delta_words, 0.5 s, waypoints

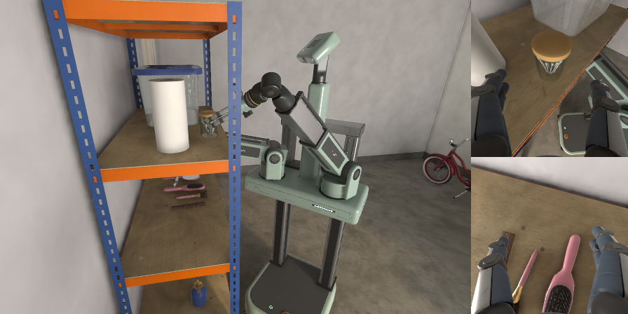R -352 626 1209, -49 82 -29, -52 0 86, 126, tips 0 -75 146, 12 74 147, -12 74 146. L -46 233 929, -64 58 51, 63 0 78, 126, tips 0 75 146, 12 -74 146, -12 -74 146. Camera 733, 0 38 92, 100 0 0

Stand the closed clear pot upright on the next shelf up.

R away 1t500500500i500500500m500500500 L right 19 up 7 near 15 tipaway 0t500500500i500500500m500500500
